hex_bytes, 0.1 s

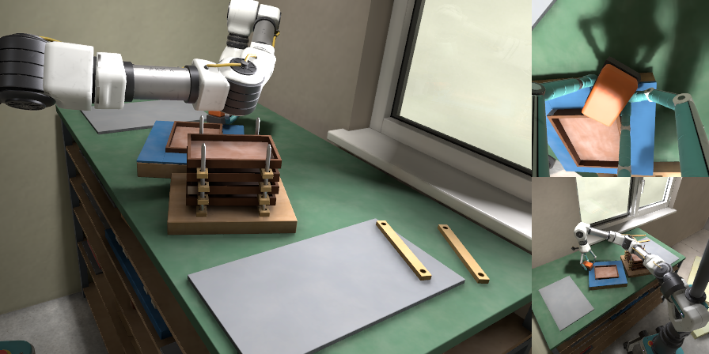R -81 430 1228, -10 99 -13, 84 2 -55, 35, tips 0 -43 199, 3 14 194, -6 14 194. Base. Camera 1290, 4 44 90, 100 -8 0

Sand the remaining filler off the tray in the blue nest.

7C37A4828800800800E2F800800800800800800800800800800800800
